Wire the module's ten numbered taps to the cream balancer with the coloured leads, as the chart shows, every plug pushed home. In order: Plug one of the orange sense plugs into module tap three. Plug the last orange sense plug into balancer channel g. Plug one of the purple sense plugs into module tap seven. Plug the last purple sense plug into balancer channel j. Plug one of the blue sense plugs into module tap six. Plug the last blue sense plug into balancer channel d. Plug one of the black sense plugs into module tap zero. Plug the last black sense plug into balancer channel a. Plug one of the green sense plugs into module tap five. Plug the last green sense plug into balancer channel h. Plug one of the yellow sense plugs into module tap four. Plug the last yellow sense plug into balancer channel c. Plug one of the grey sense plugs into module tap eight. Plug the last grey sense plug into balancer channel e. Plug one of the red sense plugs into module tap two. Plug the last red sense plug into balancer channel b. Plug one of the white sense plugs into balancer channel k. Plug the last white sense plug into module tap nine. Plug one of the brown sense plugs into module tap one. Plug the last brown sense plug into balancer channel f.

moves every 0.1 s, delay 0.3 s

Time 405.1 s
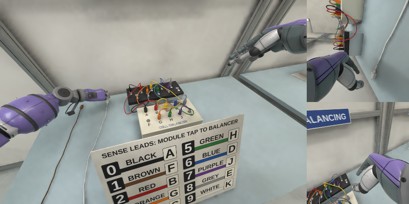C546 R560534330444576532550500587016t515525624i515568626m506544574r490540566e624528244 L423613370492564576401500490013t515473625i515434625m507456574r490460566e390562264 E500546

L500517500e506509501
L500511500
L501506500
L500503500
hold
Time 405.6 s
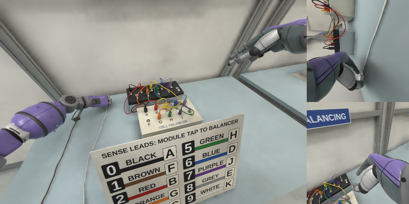C546 R560534330444576532550500587016t515525624i515568626m506544574r490540566e624528244 L423624371490564576401500487013t515473625i515434625m507456574r490460566e394568264 E500546

Lt500497500i500503500
Lt500495500i500505500
Lt500495500i500505500
Lt501495500i501505500
Lt501495500i501505500
Lt500495500i501506500
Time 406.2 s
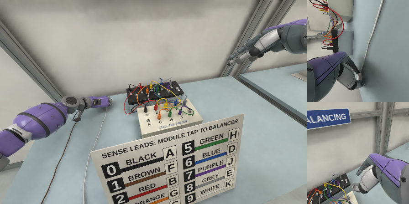C546 R560534330444576532550500587016t515525624i515568626m506544574r490540566e624528244 L423624371490564576401500487009t515470625i515436626m507456574r490460566e394568264 E500546

Lt500499499i500502499
Lt500494498i501507498m500500499r500500499
Lt501488496i502511496m500500497r500500497
Lt501491497i501508497
Lt501493498i501506498m500500497r500500497
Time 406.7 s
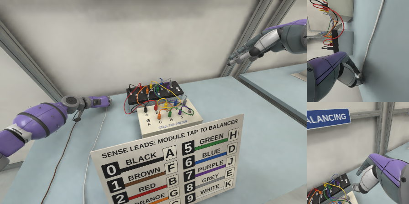C546 R560534330444576532550500587016t515525624i515568626m506544574r490540566e624528244 L423624371490564576401500487003t515466625i516441626m507456574r490460566e394568264 E500546

Lt501494498m500500497r500500497
Lm500500497
Lm500500497r500500497
hold
Lt501492498i501508498m500500497r500499498
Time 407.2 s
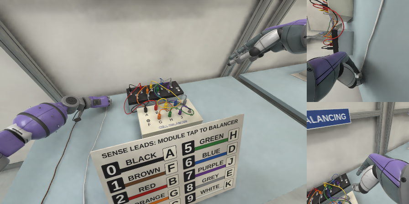C546 R560534330444576532550500587016t515525624i515568626m506544574r490540566e624528244 L423624371490564576401500487002t515465624i516441625m507456570r490460562e394568264 E500546

Lt501487496i502512496m500500497
Lt501486496i502514495m500500497r500499499
Lm500499498r500499498
Lm500499498
Lt502486495r500499498
hold
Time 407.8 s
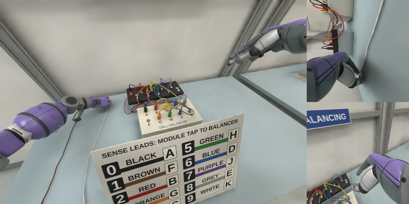C546 R560534330444576532550500587016t515525624i515568626m506544574r490540566e624528244 L423624371490564576401500487001t515465624i516442626m507456565r490459558e394568264 E500546

L500499500
R497500500 L500494500
R494500501500499500500 L500486500
R489500501500498500500 L500475500500499499500
R486500501500497500500 L502467498499499497500
R484500501500496500500 L504463496497498493500
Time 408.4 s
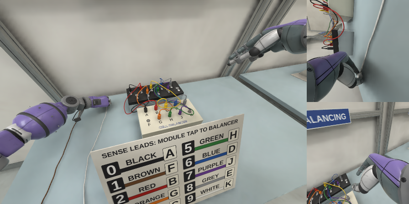C546 R560535330444576532550500587016t515525624i515568626m506544574r490540566e624528244 L423624371490565576401500487001t515464624i516442626m507455563r490458556e394568264 E500546

R484500502500496500500 L507463493495496488500
R484501502500496500500 L510463491494494485500e487481493
R484501501500497500500 L511463490494494483500t502485495i503516494m500500499r500499500e488481492
R484501501500497500500 L511462490493494482500t502482493i503519492
R484500501500496500500 L510462490493493482500t503479492i504522491
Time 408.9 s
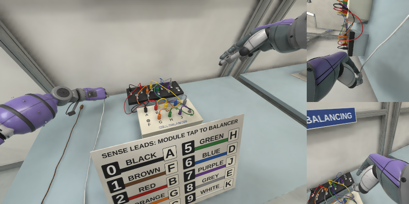C546 R553535331442576529545500589016t515525624i515568626m506544574r490540566e622529249 L425607369494568573402509483001t515464624i516442626m507455563r490458556e388559262 E500546

R484501502500496500500 L510463489493493483500t502486496i502514495
R484500502500497500500 L510463489493494483500t502485495i503515494
R484500501500497500500 L510463490493494483500t502486496i502514495
R484500501500496500500e495497511 L511463490493494483500t502486495
R484500502500496500500 L511463490493493483500
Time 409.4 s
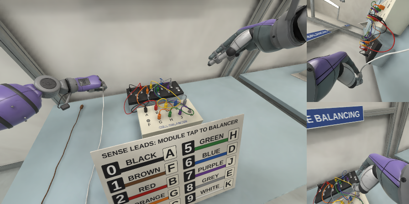C546 R544535331441576525539500592016t515525624i515568626m506544574r490540566e620529256 L431588363507576565412535469001t515464624i516442625m507455563r490457556e382550257 E500546

R484500502500497500500 L510464489493493483500t503482493i503517493
R484500501500497500500 L510463490494494482500t502484495i503516494e494484490
R484501501500496500500 L510464490494494482500t502481493i503519492
R484500501500496500500 L511463490493493482500t503478492i504521491
R484501502500496500500 L511464489493493483500t503481493i504518492
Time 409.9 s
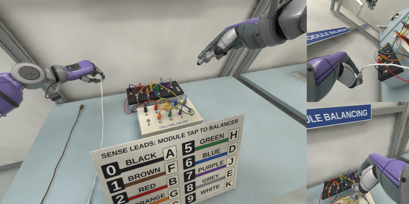C546 R536535332439577521534500594016t515525624i515568626m506544574r490540566e617528263 L437568357524579557430554454001t515464624i516442625m507455562r490457556e379543252 E500546

R484500502500497500500 L511463489493494482500t503478492i504521491
R484500502500497500500 L510464489493494483500t504476490i504524489
R484500501500497500500 L510464489493494483500t504477491i502522490
R483501501500496500500 L511462489493493482500t504481493i502518493
R483501501500496500500 L511463489493493482500t505478491i504520491
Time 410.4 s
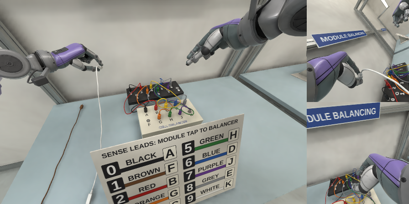C546 R527535333438577517527500596016t515525624i515568626m506544574r490540566e612528270 L443548351544574551458567439001t514464624i518443625m507455562r490457556e376535247 E500546

R484500502500496500500 L511465489493493482500t505475490i504523490
R484500502500497500500 L510465490493494483500t505472488i505526487
R484500502501497500500 L509465491494494485500t505470486i504529485
R484500501501496500500 L506467493496496489500t506470486i504529485
R484500501500496501500 L504471496498498494500
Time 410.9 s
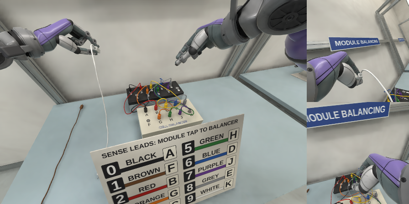C546 R519535333437577513521500598016t515525624i515568626m506544574r490540566e608528276 L449531346558565549484568428000t515464624i517442625m507455562r490457556e375532245 E500546

R484501501500497501500 L502473499t506473488i504526487
R483501502500497500500 L500474500t505481493i503518493
R484500502500496500500 L500473500t505486495i502513495
R484500501500496500500 L500473500e503492509
R484501501500497500500 L500474500e503490508
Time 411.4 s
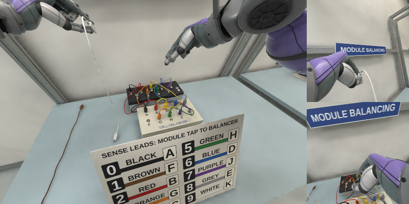C546 R510535334436576509514500599016t515525624i515568626m506544574r490540566e602529282 L452513343565559549499564424000t514464624i517442625m507455562r490457556e376529248 E500546

R484500502500497500500 L500473500t502486495
R484500502500496500500 L500467500
R484500501500496500500 L500458500
R484500501500497500500 L500451500
R484500501500497500500 L500446500
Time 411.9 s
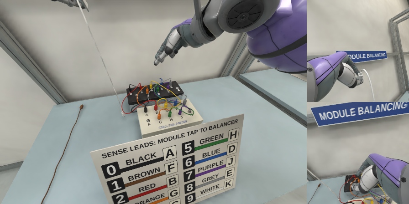C546 R502536334436577505509500600016t515525624i515568626m506544574r490540566e598529286 L452500343565559549499564423001t517464624i516442625m507455562r490457556e378526252 E500546

R484501502500496500500 L500444500
R484501502500496500500e494501505 L500445501e518471521
R484500501500497501500e489498507 L500444500
R484500501501497501500e489497507 L500444500t502485495i503515494
R484501501500497500500 L500445500500499500500t501486496i502514495
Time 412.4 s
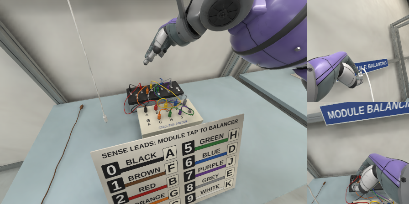C546 R493536335436577500501500600016t515525624i515568626m506544574r490540566e591528292 L452472343565559548499564423001t516464624i516442625m507455562r490457556e386514266 E500546

R484499502500496500500 L500442500t502483494i502517493
R483500501500496500500 L500443500t502479492i502520492e531456506
R484501501500497500500 L500446500t503476490i504522490
R488500501500498500500 L500457499t504474489i505525489
R492500501500498500500 L500472500t504471487i506527486
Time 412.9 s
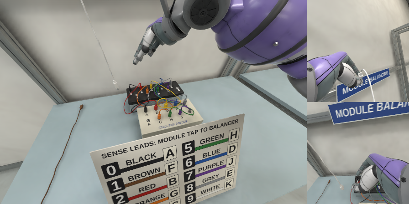C546 R485536335436577497495500600016t515525624i515568626m506544574r490540566e586527295 L452446343565559548499564423001t516465624i516442625m507455562r490457556e397499273 E500546

R496500501 L500485501t503473488i504526487
Lt502481493i503518493
L499500501t502486495i502513495
hold
hold
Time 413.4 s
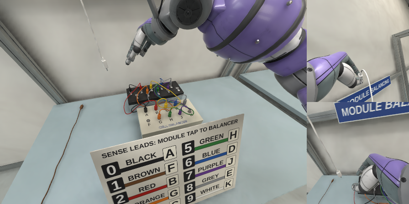C546 R480536336436577494491500600016t515525624i515568626m506544574r490540566e581527297 L452427343565559548499564423000t516464624i516443625m507455562r490457556e410483273 E500546

hold
hold
hold
hold
hold
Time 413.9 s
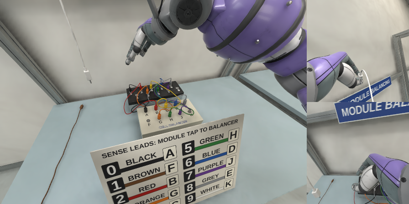C546 R480536336436577494491500600016t515525624i515568626m506544574r490540566e581527297 L452427343565559549500564423001t516464624i516442625m507455562r490457556e410484273 E500546

hold
hold
hold
hold
hold
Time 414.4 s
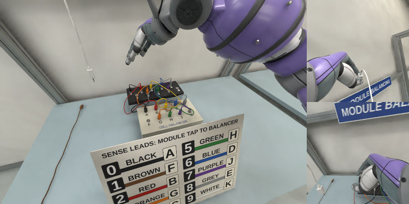C546 R480536336436577494491500600016t515525624i515568626m506544574r490540566e581527297 L452427343565559549500564423001t516464624i516442625m507455562r490457556e410484273 E500546

hold
hold
hold
hold
hold
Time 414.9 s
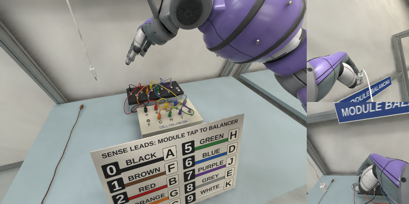C546 R480536336436577494491500600016t515525624i515568626m506544574r490540566e581527297 L452427343565559549500564423001t516464624i516442625m507455562r490457556e410484273 E500546

hold
hold
hold
hold
hold
